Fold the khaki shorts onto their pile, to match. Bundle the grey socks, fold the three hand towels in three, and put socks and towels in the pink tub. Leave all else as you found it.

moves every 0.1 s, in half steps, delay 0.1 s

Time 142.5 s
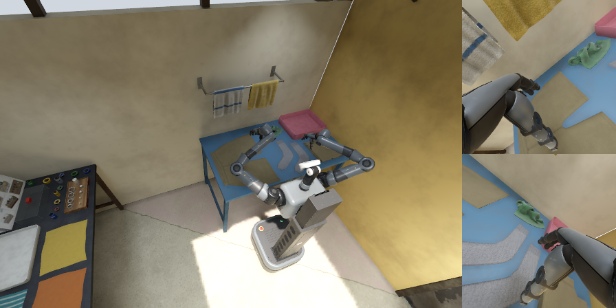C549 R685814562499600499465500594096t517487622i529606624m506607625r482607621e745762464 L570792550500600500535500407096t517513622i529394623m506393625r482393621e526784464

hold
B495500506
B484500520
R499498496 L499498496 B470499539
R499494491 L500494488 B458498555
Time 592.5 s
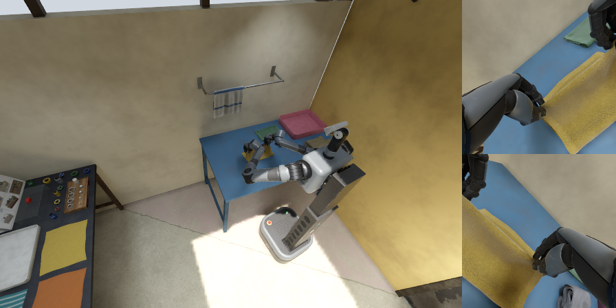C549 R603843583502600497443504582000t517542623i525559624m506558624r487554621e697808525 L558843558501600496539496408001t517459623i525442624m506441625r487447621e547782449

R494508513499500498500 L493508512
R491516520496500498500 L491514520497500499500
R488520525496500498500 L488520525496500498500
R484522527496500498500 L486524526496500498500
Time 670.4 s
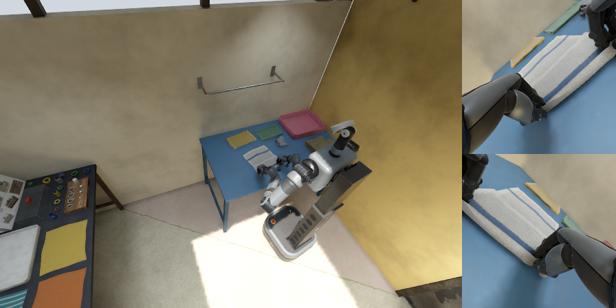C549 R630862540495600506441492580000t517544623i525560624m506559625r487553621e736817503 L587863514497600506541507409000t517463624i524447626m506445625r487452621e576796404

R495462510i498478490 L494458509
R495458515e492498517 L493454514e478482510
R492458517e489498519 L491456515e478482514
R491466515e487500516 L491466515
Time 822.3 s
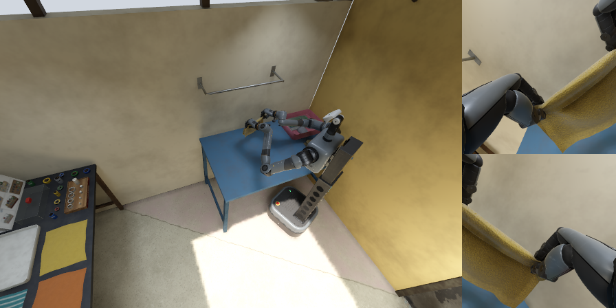C549 R592806638463587533435450558003t517534624i524553626m506553626r487549621e709809624 L558807604467587537558550436002t515464623i524446626m506445626r487451622e588818490

L504500499
hold
L499500498
R502498499
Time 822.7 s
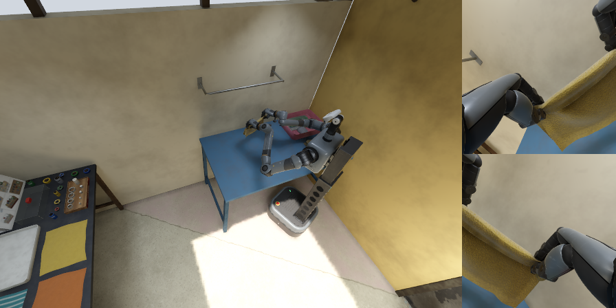C549 R593806639463587533435450558003t517534624i524553626m506553626r487549621e711809624 L559807604466587537558550436002t515464623i524446626m506445626r487451622e589819490

hold
hold
B500500495
B500500485
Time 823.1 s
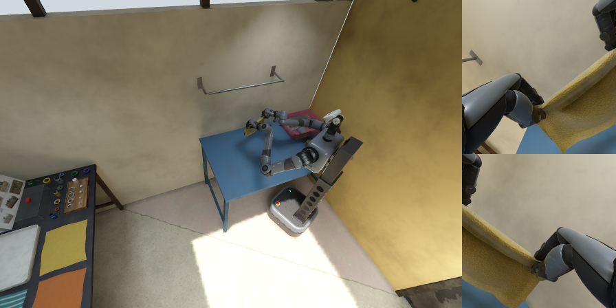C549 R593806638463587533435450558003t517534624i524553626m506553626r487549621e711809624 L559807604466587537558550436002t515464623i524446626m506445626r487451622e589819490

B500500470
R505500504 L504498502 B500500455
L505498504 B500500444
L505500504 B500500436
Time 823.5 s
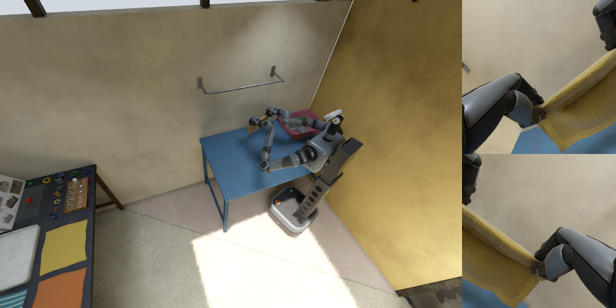C549 R607806649467587537441450564003t517534624i524553626m506553626r487549621e720809623 L569807618471587540552550431002t515464623i524446626m506445626r487451622e588819498

R503500501 B500500431
L500498500 B500500427
R502498499 B500500426
B500500428
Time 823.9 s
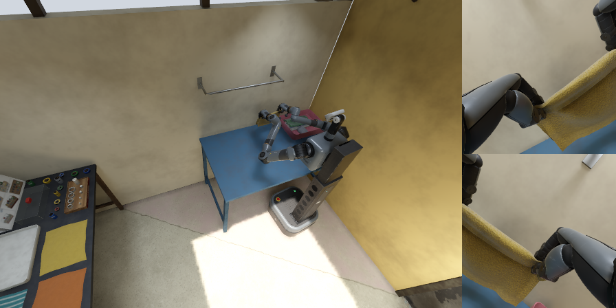C549 R639806666475587543456450575003t516534624i524552626m506553627r487549621e744809617 L596807644480587546536550421002t516464623i524445626m506445626r487451622e588819522

L502500499 B500500431
B500500439
B500500449
L496500498 B500500461
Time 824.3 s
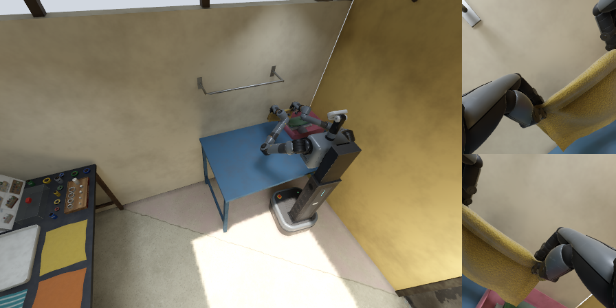C549 R672806675484587547472450582002t515534624i524552625m506553627r487550622e765809606 L625807662489587549519550416002t516464623i524445626m506445626r487452621e593819546

R496500498 B500500474
L496498498 B500500488
R494500499 L495498496t506459478
hold
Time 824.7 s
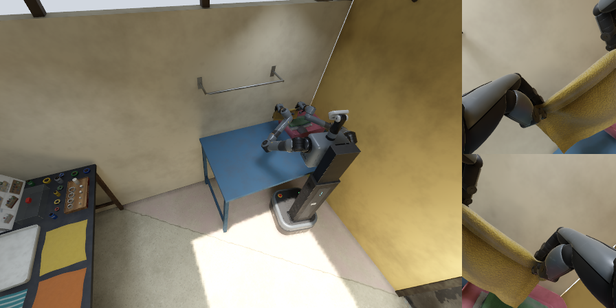C549 R683806676487587548478450584002t515534624i524552625m506553627r487550622e773809600 L635807667492587549514550414002t517464623i524445626m506445626r487452621e597819555

L497500499
hold
hold
hold
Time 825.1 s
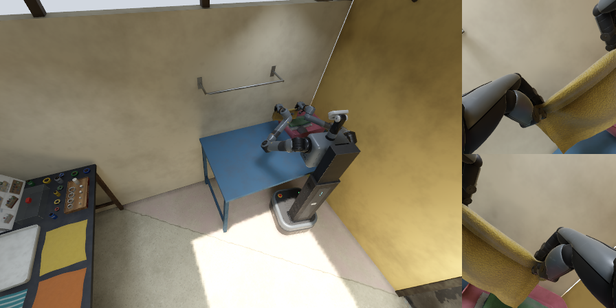C549 R682806676487587548477450584002t515534624i524552625m506553627r487550622e773809600 L634807666492587549514550415002t517464623i524445626m506445626r487452621e597819554

hold
hold
hold
hold
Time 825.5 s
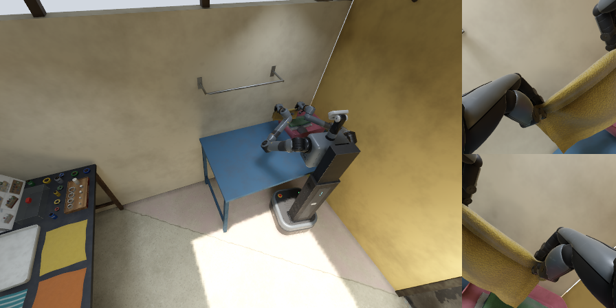C549 R682806676487587548477450584002t515534624i524552625m506553627r487550622e773809600 L634807666492587549514550415002t517464623i524445626m506445626r487452621e597819554

hold
hold
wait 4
R509500506 L508500505
R519500514501498502500 L519500511501498502500
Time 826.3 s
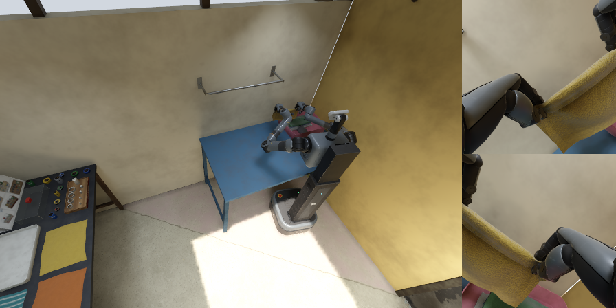C549 R682806676487587548477450584002t515534624i524552625m506553627r487550622e773809600 L634807666492587549514550415002t517464623i524445626m506445626r487452621e597819554

R530500524503496501500 L531500518503496501500
R539500530503496501500 L539500523
R541500533503496501500 L542500525503496501500
R541500533503496501500 L541502526
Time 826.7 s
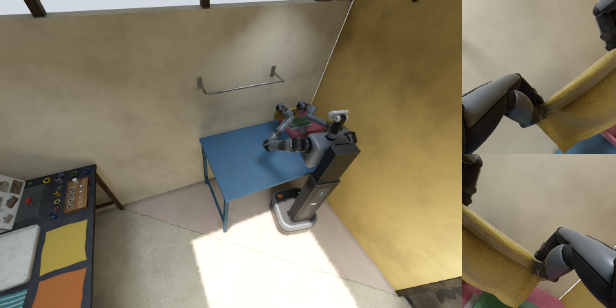C549 R687807681486586549476449582002t515534624i524552625m506553627r487550622e777809599 L640807670491586550515551415002t517464623i524445626m506445626r487452621e601819559

R538502533503496501500 L538502525503496501500
R538502533503496501500 L538502525503496501500
R538500533503496501500e524488494 L541502526503496501500
R540500531504496502500e524486494 L539502527503496501500
